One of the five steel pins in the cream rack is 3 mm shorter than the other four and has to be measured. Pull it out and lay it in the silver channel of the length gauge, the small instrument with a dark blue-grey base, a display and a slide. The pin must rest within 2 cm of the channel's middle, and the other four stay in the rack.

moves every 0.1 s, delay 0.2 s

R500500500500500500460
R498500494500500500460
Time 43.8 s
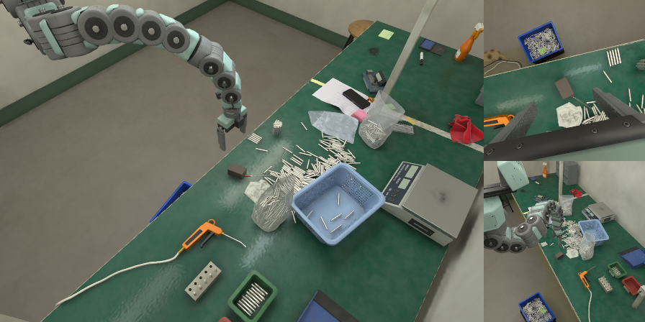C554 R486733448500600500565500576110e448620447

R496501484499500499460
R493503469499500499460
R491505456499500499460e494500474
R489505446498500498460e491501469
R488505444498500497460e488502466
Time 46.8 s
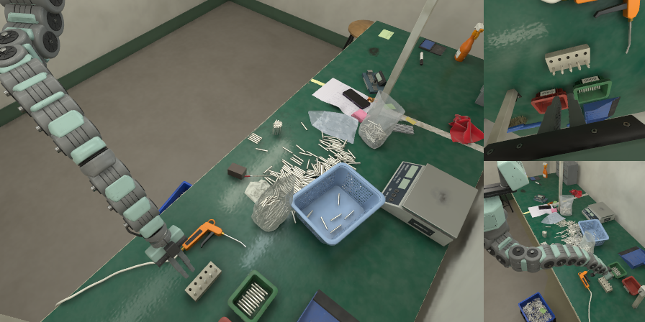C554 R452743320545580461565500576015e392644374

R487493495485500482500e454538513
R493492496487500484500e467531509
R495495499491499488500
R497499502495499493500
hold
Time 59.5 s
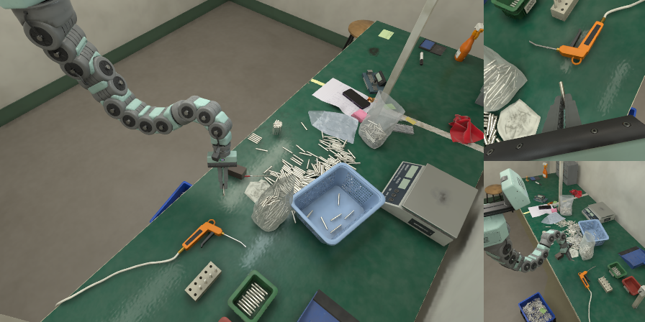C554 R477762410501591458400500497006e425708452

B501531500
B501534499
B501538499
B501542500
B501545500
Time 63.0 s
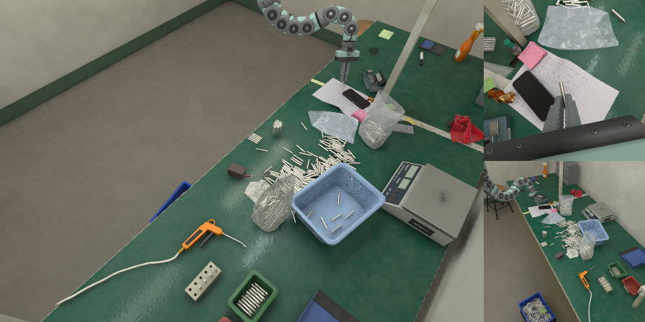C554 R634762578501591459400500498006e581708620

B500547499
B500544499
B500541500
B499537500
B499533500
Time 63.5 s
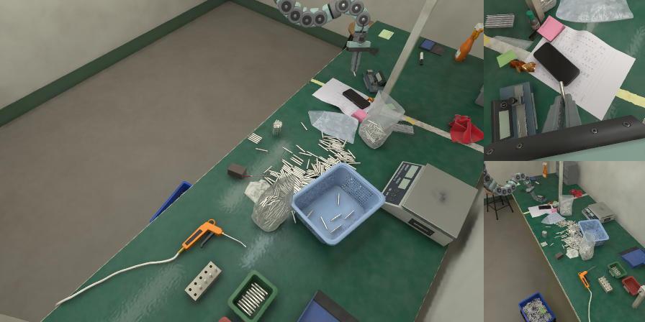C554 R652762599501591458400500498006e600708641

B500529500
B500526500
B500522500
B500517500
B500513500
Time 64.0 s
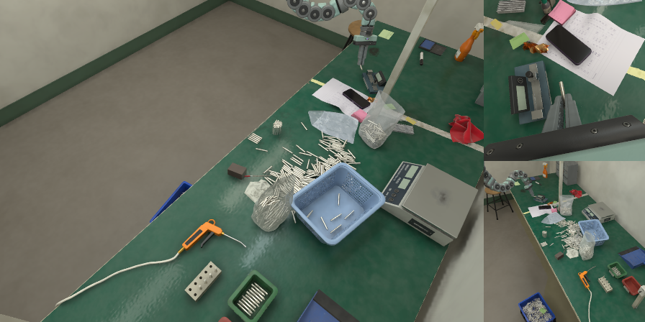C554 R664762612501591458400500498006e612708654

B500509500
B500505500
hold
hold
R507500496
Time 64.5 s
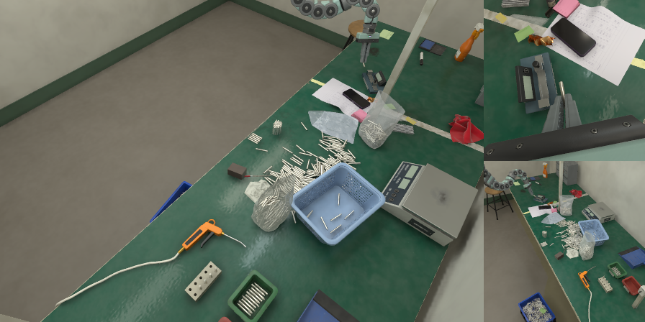C554 R668762617501591458400500498006e616708659

R515501491
R525502485
R529505481
R526512482500499499500
R519518485
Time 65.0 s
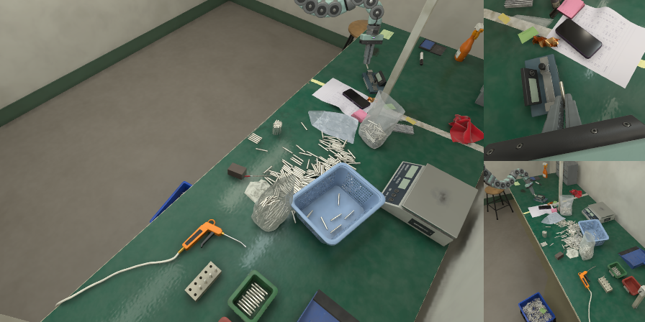C554 R674763614500591459400500499006e622705658

R509524489
R503526492
R499523495
R499517496
R500510497
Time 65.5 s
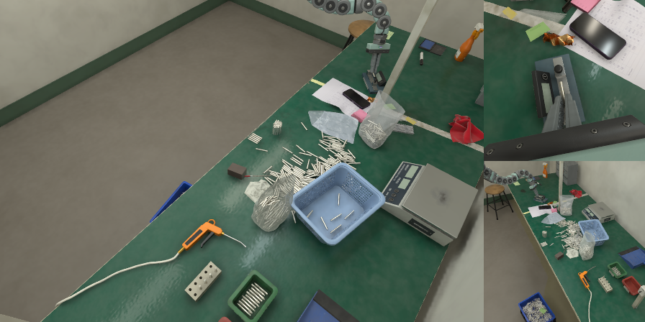C554 R683773607501591459400500498006e631702656

R500505499
hold
hold
hold
R500500500500500500511
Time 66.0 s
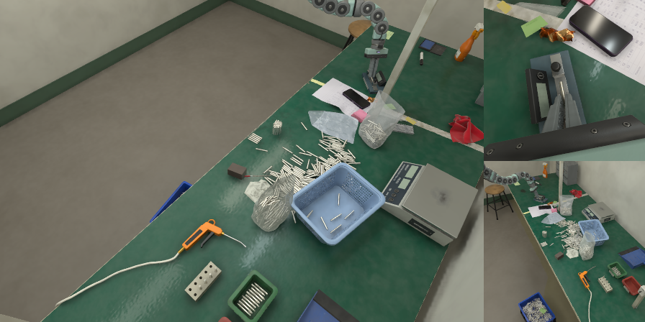C554 R683778606501591459400500498006e631703655

hold
hold
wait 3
R500497500
R500492501
R500485502
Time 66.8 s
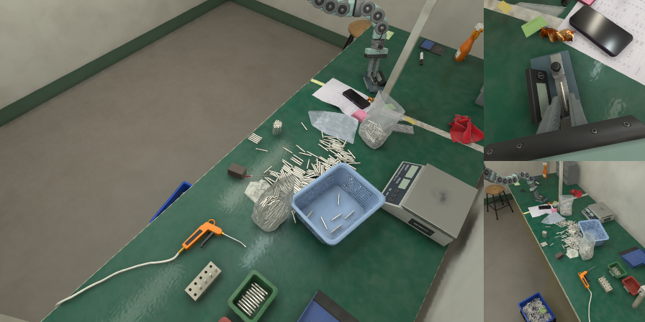C554 R683778606501591459400500498017e630703655

R500477504
R500471507
R499468513
R499468519
R499468523
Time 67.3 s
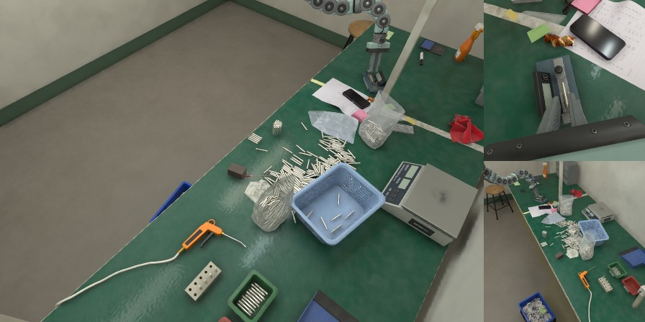C554 R683768608502591459400501498017e629702656

R500473522
R501480518
R499489511
hold
R501498501
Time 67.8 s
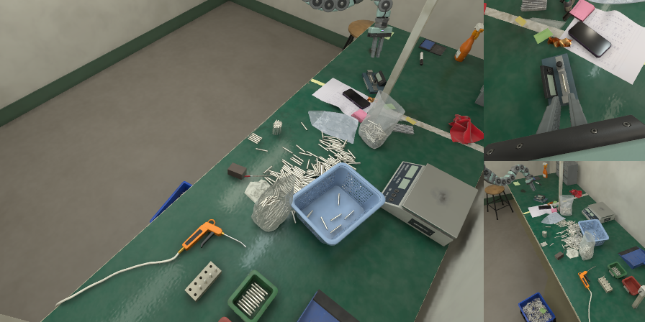C554 R682754618502591459400501497017e629698661

hold
hold
hold
hold
hold
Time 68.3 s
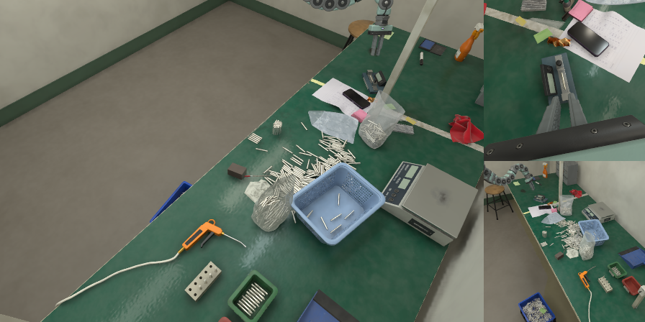C554 R682752619501591459400500498017e630697662

hold
hold
hold
hold
hold
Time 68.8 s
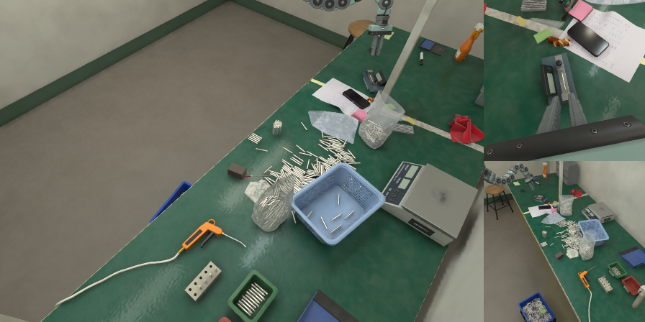C554 R682752619501591459400500498017e630697662

done
